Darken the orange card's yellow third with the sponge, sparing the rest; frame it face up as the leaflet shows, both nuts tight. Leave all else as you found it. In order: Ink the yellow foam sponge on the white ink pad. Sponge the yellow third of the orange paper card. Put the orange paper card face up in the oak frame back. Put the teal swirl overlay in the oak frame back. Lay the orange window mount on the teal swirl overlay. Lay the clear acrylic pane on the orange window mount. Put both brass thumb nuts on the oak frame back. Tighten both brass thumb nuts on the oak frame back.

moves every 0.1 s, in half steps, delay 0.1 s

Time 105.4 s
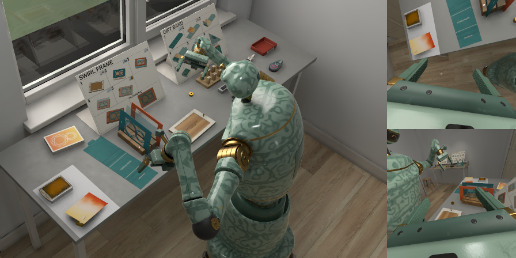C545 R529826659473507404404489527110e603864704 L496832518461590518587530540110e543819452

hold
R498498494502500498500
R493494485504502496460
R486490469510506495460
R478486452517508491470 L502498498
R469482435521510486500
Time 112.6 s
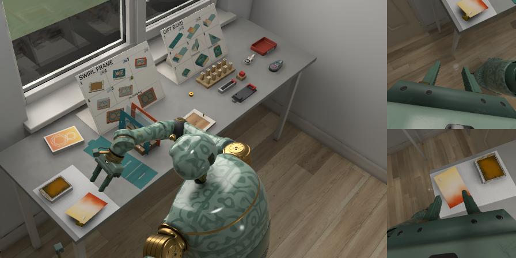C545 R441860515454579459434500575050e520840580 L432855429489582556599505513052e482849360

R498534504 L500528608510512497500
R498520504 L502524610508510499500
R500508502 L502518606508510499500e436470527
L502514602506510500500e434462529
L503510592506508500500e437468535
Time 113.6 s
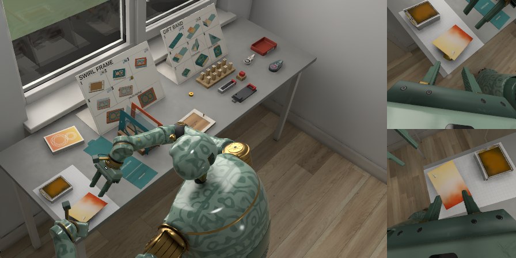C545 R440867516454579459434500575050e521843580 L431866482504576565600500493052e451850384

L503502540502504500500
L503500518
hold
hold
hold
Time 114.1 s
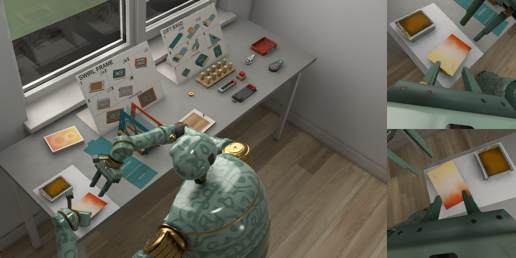C545 R440866516454579459434500575050e521843580 L432867490506575565600500491052e449853390

hold
hold
hold
L500496498
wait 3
R491516489
R482536479
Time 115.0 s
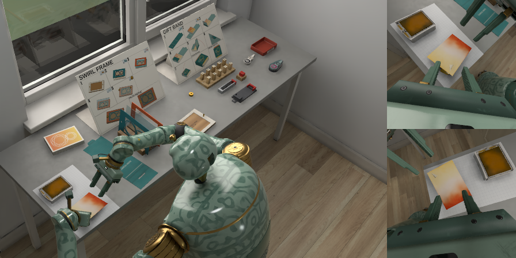C545 R439868515454579459434500575050e520844579 L432867490506575565600500491052e449852389

R476552474e484530467
R476556478502500500500e486532467
R487542489
R498528502
R503516510
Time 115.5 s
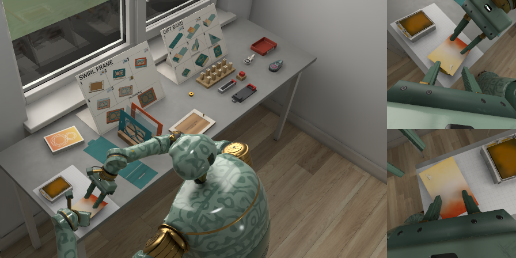C545 R434880511454579460434500575050e518850573 L431867490506575565600500491052e449853390

R503512512
R503508510
R503504508
hold
R502500502
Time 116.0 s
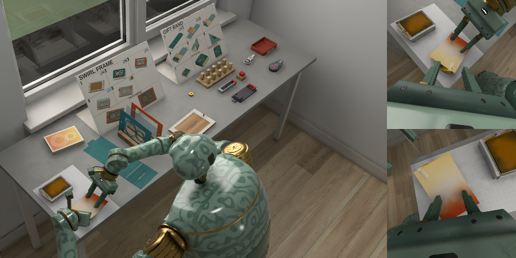C545 R435882514454579460434500575050e520852575 L432867490506575565600500491052e449852389

hold
hold
hold
R500502498
R500508500
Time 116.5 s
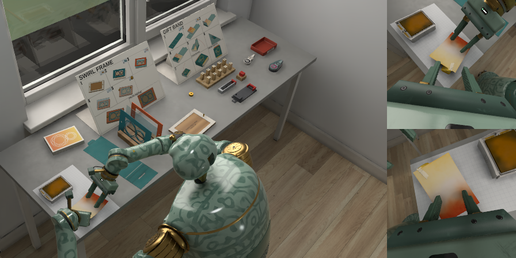C545 R435883514454579460434500575050e520852574 L432867490506575565600500491052e449852390

R502510502
R504512504
R505512514
R508512527
R509512535
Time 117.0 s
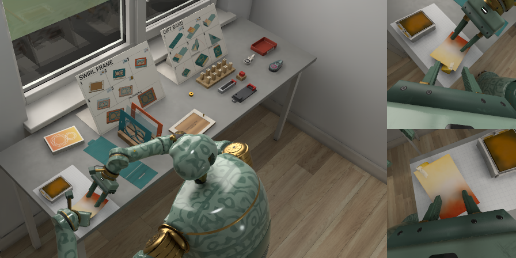C545 R435883516453578459434500575050e522852576 L432867490506575566600500491052e449853389

R509510535
R508510531
R506510525
hold
hold
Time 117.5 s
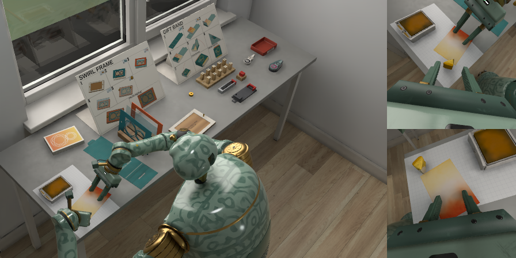C545 R437882523453578459434500575050e525852580 L432867490506575566600500491052e449853390

hold
hold
hold
hold
L503504510494498500460
L504508520486496501460
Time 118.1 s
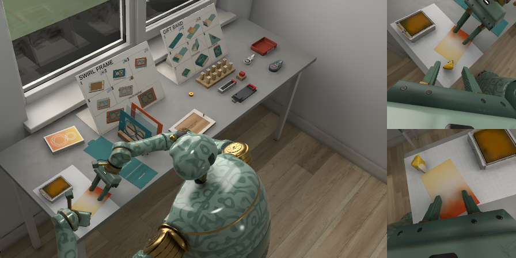C545 R437882523453578459434500575050e525852580 L432867490506576564600500491037e448853391

L504510526480494500463
L506510529476494502500
L506510531474494502500
L506510531476494502500
L506512529478494502500
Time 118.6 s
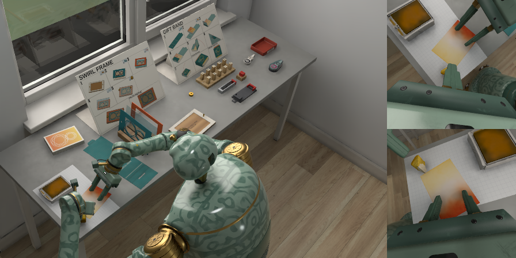C545 R437883523453578459434500575050e525852580 L433870498502588547600500496000e440849406

R502512502 L506514525480494500500
L503520516488496501500
L501526508
L500528502
L500526498
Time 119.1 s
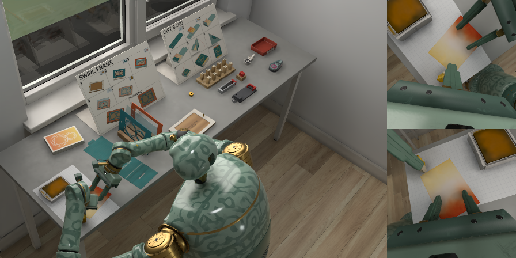C545 R437883523453578459434500575050e525852580 L434876502500593538600500499000e438849413

L499516492
L499504486
L501496484
L501494484
L499494484
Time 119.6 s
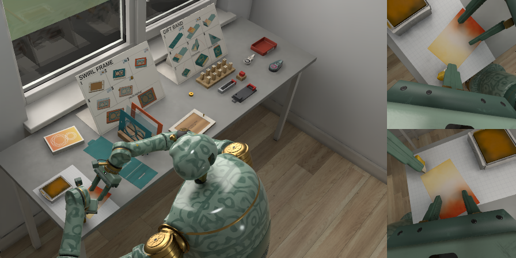C545 R437883523453578459434500575050e525852580 L434878499500592538600500499000e439850409

L499496484
L499496484
L499496484
L499486486
L499474488500500500540
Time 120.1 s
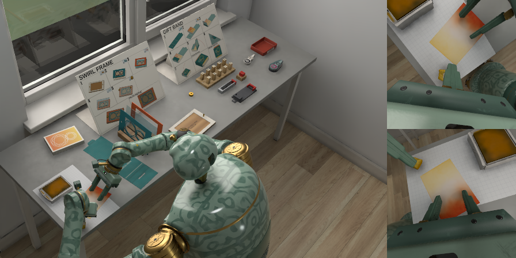C545 R437883523453578459434500575050e525852580 L434876494500592538600500499000e440848405

L497468486508500499540
L493468481520500500539
L490470477528500500500e531516440
L488474475534500499500
L488478477532500498500
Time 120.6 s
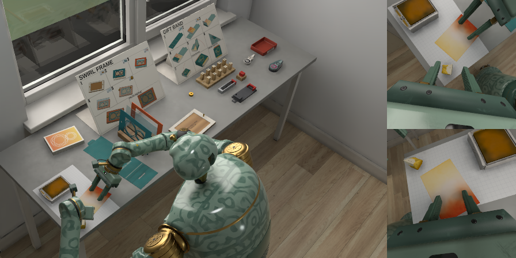C545 R437883523453578459434500575050e525852580 L432868489500583556600500500052e445849392

L491482481526502500500
L495490492516500501500
L498498498506500500500
hold
hold
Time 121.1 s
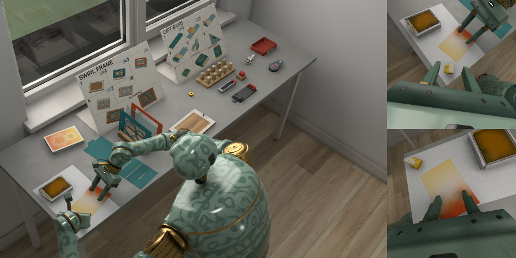C545 R437883523453578459434500575050e525852580 L431865486500575566600500499052e450850385

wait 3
L500502502
hold
L500500502
hold
hold
L502508504498496500500
L501516508494490500500
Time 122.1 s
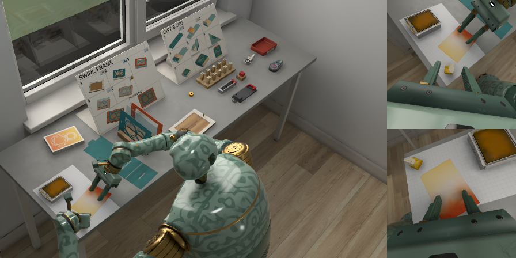C545 R437883523453578459434500575050e525852580 L431866487500576565600500500052e450851386

L503530512490484497500
L503540514488480497500
L503544512490484499500
L501544508492490499500
L502542502496494500500
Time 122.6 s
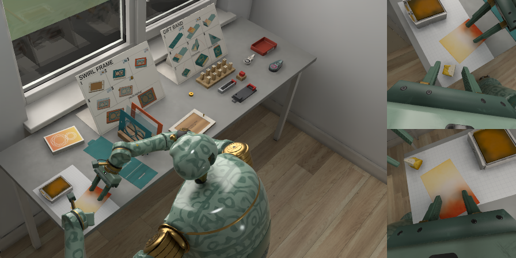C545 R437883523453578459434500575050e525852580 L431876490492581558599499514052e449854391

L500536500
L500524500
L500514500
L500506500
hold
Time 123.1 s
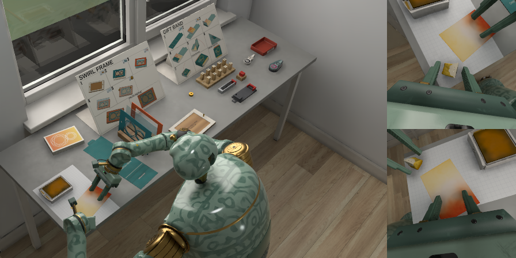C545 R437883523453578459434500575050e525852580 L431882490492581558599499515052e451857390

hold
L500500500500500500460
L500500500500500500460
L500500500500500500467
hold
hold
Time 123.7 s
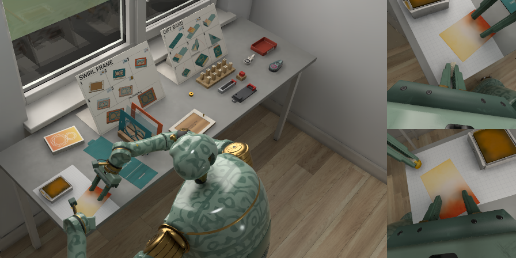C545 R437883523453578459434500575050e525852580 L431882490492581558599499515006e451857390

hold
L500500502500500500497
hold
L500500500500500500504
hold
hold
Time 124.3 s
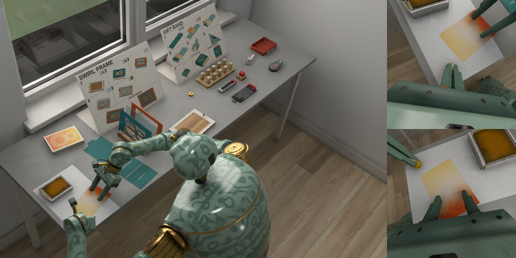C545 R437882523453578459434500575050e525852580 L431882490492581558599500515003e451857390

L500488500
L500476502
L493462508500500500497
L485456517500502500500
L465468539500504500500
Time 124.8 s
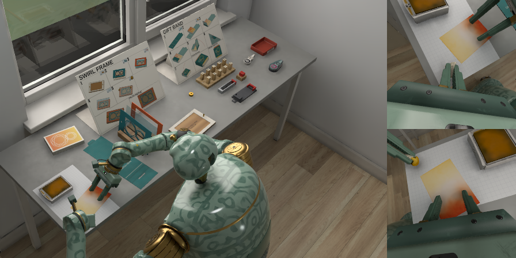C545 R437882523453578459434500575050e525852580 L430876491492581558599500515003e448854393

L445484560500506500504
L432496575500506500500
L426502581500506500497
L424504582500506500500
L424504582502506500500
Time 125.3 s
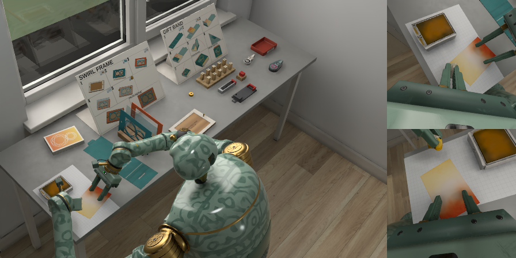C545 R437883523453578459434500575050e525852580 L414873509496582558600499509003e439852415

L428504581502506500504
L432504575500506502500
L447504558500504502500
L463502537502502502497
L481502517
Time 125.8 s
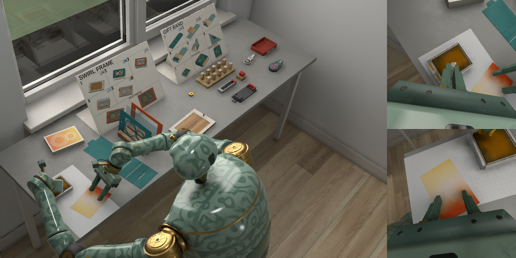C545 R437883523453578459434500575050e525852580 L397874527500582558600498503005e436845437

L494502506500500502504
hold
L500500500500500500497
hold
hold
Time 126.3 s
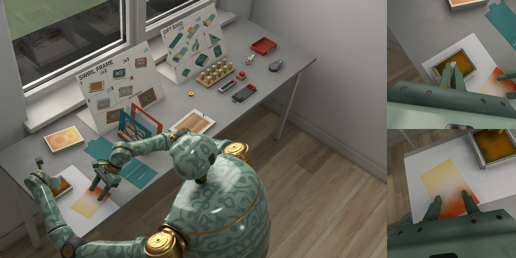C545 R437883523453578459434500575050e525852580 L395874528499582558600499503003e436845438

L500500500500500500504
hold
L500500500500500500497
hold
hold
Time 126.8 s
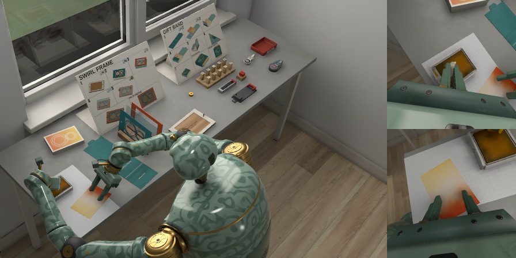C545 R437883523453578459434500575050e525852580 L395874528499582558600499503003e436845438

L500512500500500500504
L500524500e508518503
L500522500
L500510500500498500497
L504494498
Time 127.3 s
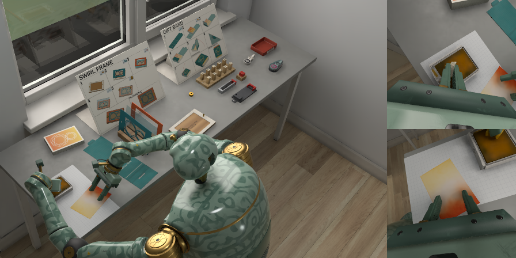C545 R437882523453578459434500575050e525852580 L395878528499581558600499503006e437848439

L513480493500500500500
L538480477500500500504
L567490459500500500500
L584500448
L588508447500502500497
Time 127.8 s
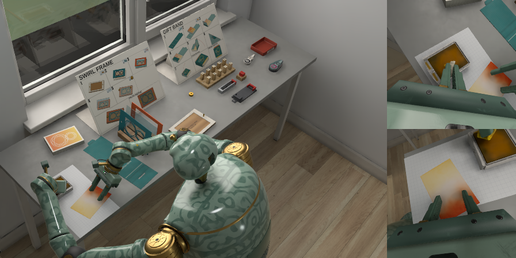C545 R437883523453578459434500575050e525852580 L406874522498581558600500504006e438852425

L573520457e518532441
L552530470
L527534484498500498504
L508530495
L502518500500500500497
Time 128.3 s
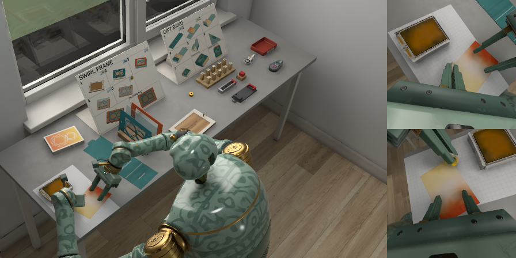C545 R437883523453578459434500575050e525852580 L420881514498581558600499503006e442858415

hold
L500502500
L500502502498502498504
L500502502
L500502500500500500497
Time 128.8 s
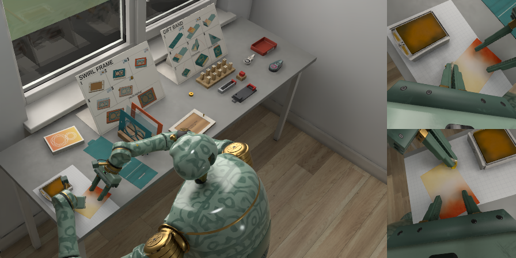C545 R437883523453578459434500575050e525852580 L420882514499581558600499503006e442858416

hold
hold
L500502502500500500506
L500502500500500500510
hold
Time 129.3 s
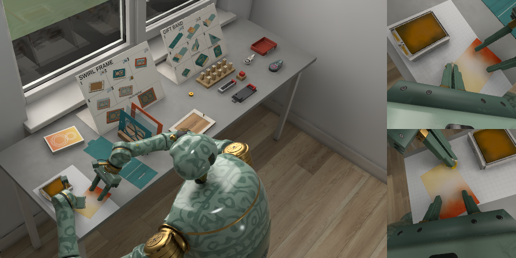C545 R437883523453578459434500575050e525852580 L420882514499581558600499503014e442858415

L500500500500500500493
hold
hold
hold
L527500486
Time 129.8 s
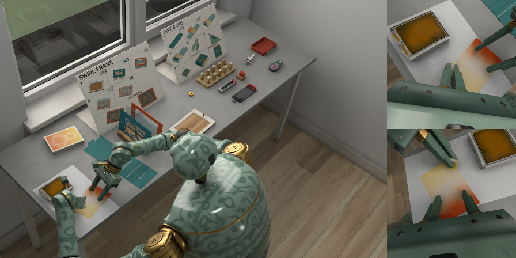C545 R437883523453578459434500575050e525852580 L420882514499581558600499503006e442858415

L554500470
L569500459
L571500457
L571500459
L559500468e514506469
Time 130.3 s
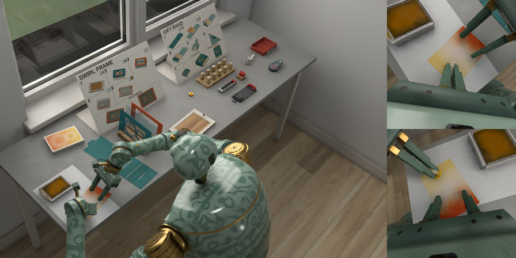C545 R437882523453578459434500575050e525852580 L436882505498581559600500503006e447860403

L508500497e502504502
L452502528e487498535
L424502544e482494553
L418500548e482492557
L420500546e482492557
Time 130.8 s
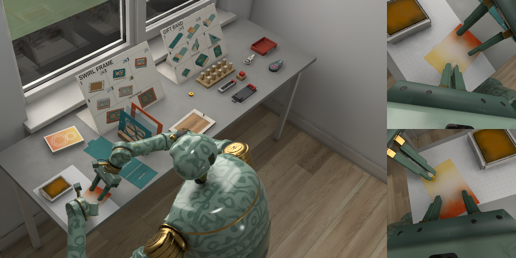C545 R437882523453578459434500575050e525852580 L429882509500581558600498502006e444859411

L435502537
L487500507
L544500475
R502510502 L574500455
L580500452
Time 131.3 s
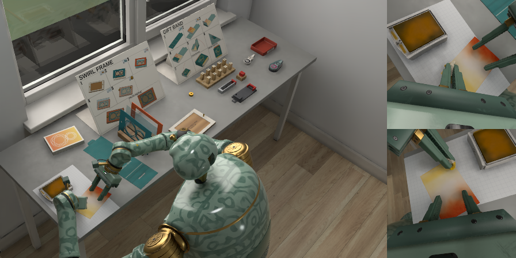C545 R437882523453578459434500575050e525852580 L426882510498581559600500503006e444859409

L580502454
R500512502 L569502463
L515500493
L456502527
L424502544e484500555
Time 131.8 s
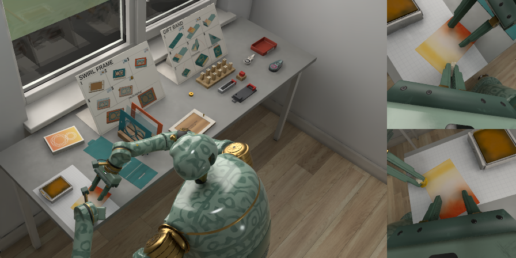C545 R437883523453578459434500575050e525852580 L438882504499581559600499503006e446859404

L418500548
L420500546
L435502537
L487502507
L544500475
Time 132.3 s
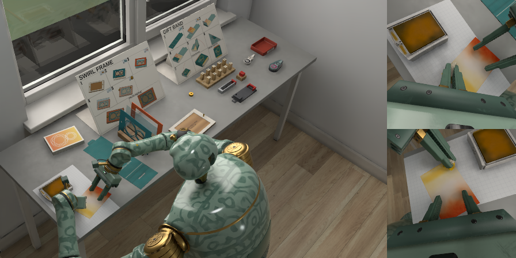C545 R437883523453578459434500575050e525852580 L419882514500581558600499502006e442858415

L574500455
L580500452
L580500454e520508451
L569502461e519508463
L515502493
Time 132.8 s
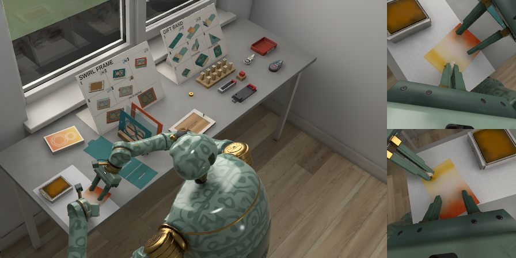C545 R437883523453578459434500575050e525852580 L439882503498581559600500503006e447860402

L462502523
L460502523
L485500509
hold
hold
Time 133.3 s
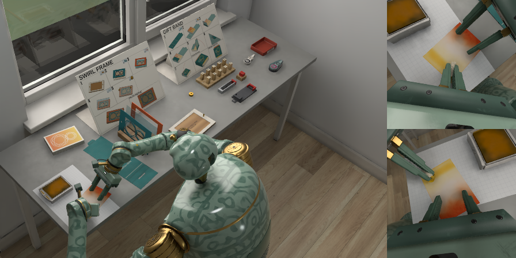C545 R437883523453578459434500575050e525852580 L435882506499581559600499503006e446860405

hold
hold
L464502521
L429502541
L420502546
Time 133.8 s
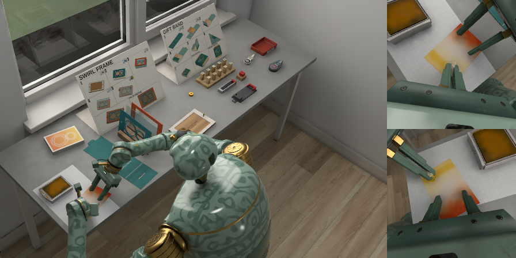C545 R437883523453578459434500575050e525852580 L429882509499581558600499503006e444859410

L435500537
L487500507
L542500475
L573500457
L582500454e522512448
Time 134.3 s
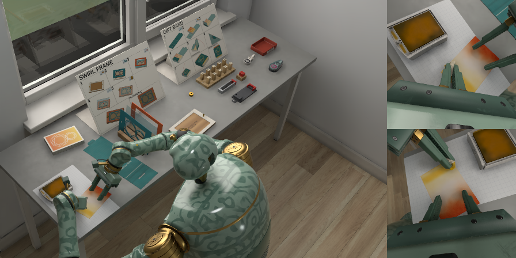C545 R437883523453578459434500575050e525852580 L426882510498581559600500503006e444859409

L582500454e522510452
L569502461e517504459
L513502493e502500494
L456500525e488498531
L427502543
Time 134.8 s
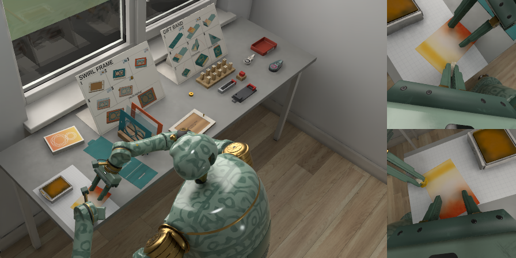C545 R437883523453578459434500575050e525852580 L438882504499581559600499503006e446860405

L420502546
L420500546
L429498543
L456482527
L477466512
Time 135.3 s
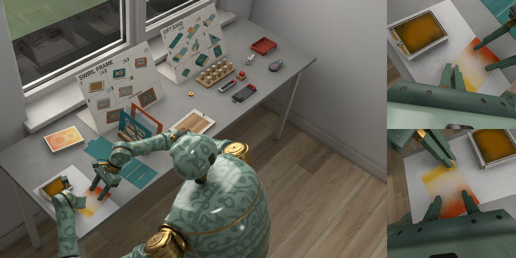C545 R437883523453578459434500575050e525852580 L418882515500581558600498502006e441857418

L469464518
L447474532
L431486543
L424494546
L433504541
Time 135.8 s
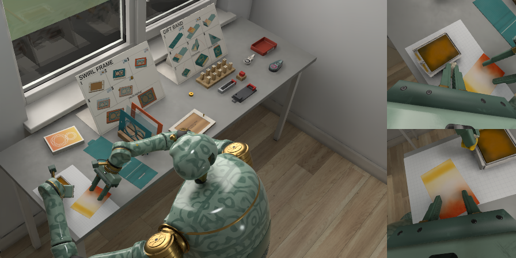C545 R437883523453578459434500575050e525852580 L405875523500582558600499502006e437849431

L447512532
L469518518
L489518507
L498512500
hold
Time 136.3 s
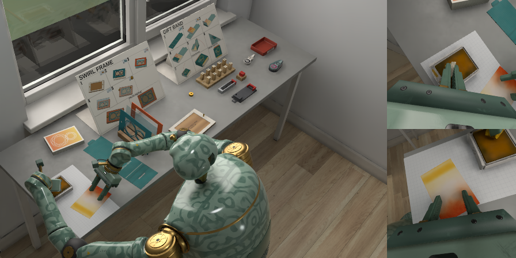C545 R437883523453578459434500575050e525852580 L395878528499581558600500503006e437847438

hold
hold
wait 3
L502492498
L511480493e501500492
L534480474e501514464
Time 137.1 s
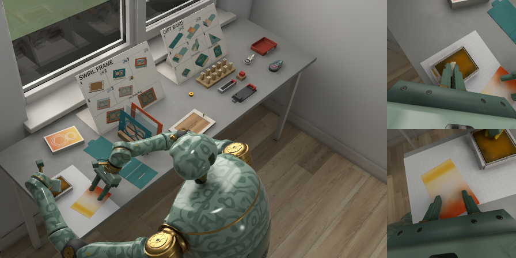C545 R437883523453578459434500575050e525852580 L395876528498581558600500503006e436847437

L560488454
L577500440
L583508436
L572518445
L553528460
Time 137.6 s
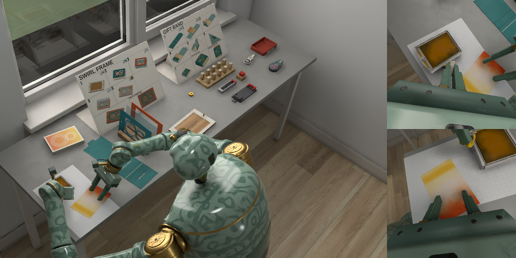C545 R437882523453578459434500575050e525852580 L413875515498581558600500503006e440854416

L530534480
L510532495
L502520500
L500508500
hold
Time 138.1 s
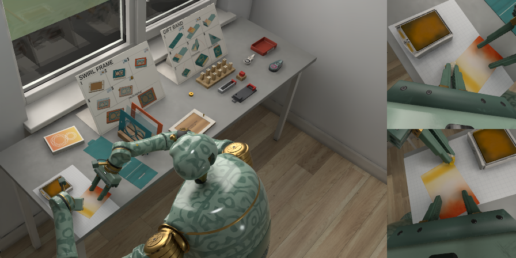C545 R437883523453578459434500575050e525852580 L419882511499581559600499503006e442857413

hold
hold
L527502484e509510483
L555502468e517512463
L567500459e518508451
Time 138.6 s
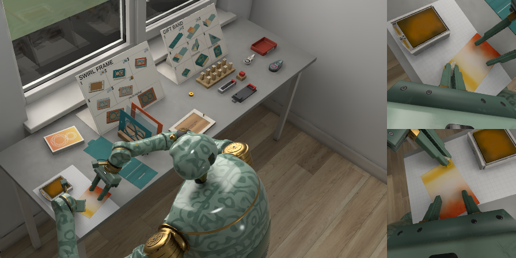C545 R437883523453578459434500575050e525852580 L424882508498581559600500503006e444859409

L571500459e518504451
L569500461e517502455
L557500468e515500465
L508502497e500500498
L456502527e487500533
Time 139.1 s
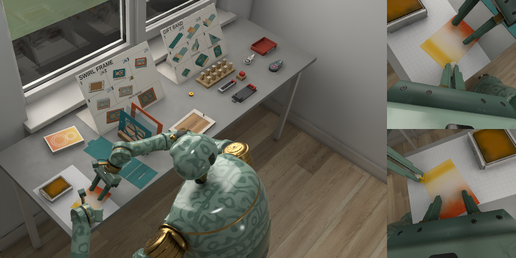C545 R437882523453578459434499575050e525852580 L438882500499581559600499503006e448859399

L427502543
R502510500 L420500544
L424502544
R502512500 L437502537
L487500507
